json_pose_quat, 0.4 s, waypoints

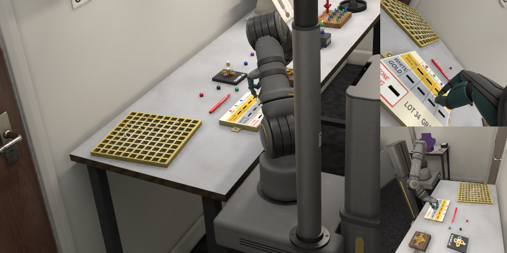R 326 -412 902, 6 -5 -100, 100 -1 6, 0, tips 13 32 105, 14 47 105, 5 37 61. Base. Camera -466 1201 1844, 48 -72 -50, -86 -49 -11
{"arm": {"position": [0.326, -0.412, 0.902], "rotation": [0.041, 0.710, 0.703, 0.004], "gripper": 0.000, "thumb": [0.013, 0.032, 0.105], "index": [0.014, 0.047, 0.105], "middle": [0.005, 0.037, 0.061]}, "base": [0.000, 0.000, 0.000]}

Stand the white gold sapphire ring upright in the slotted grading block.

{"arm": {"position": [0.323, -0.416, 0.900], "rotation": [0.038, 0.707, 0.706, -0.006], "thumb": [0.013, 0.034, 0.104], "index": [0.013, 0.046, 0.105]}}
